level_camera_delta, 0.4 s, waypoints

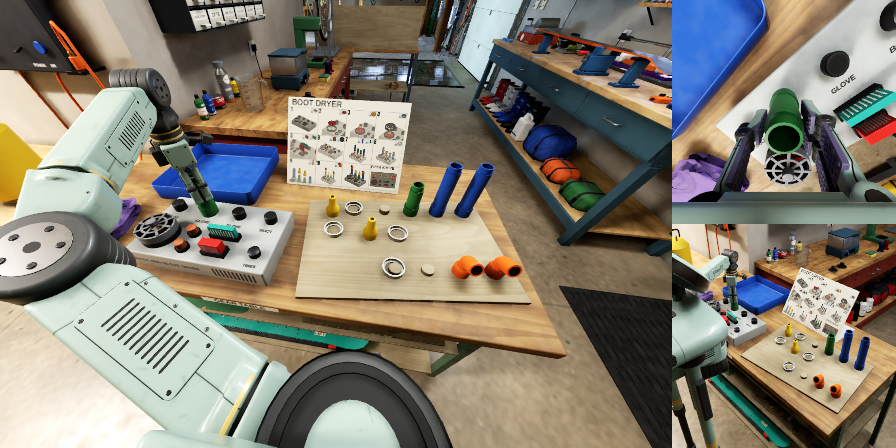R -373 376 488, 0 100 0, 64 0 -77, 42. Base. Camera 519, 0 72 69, 100 0 0

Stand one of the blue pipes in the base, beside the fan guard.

R508434500499500500516 B500500500
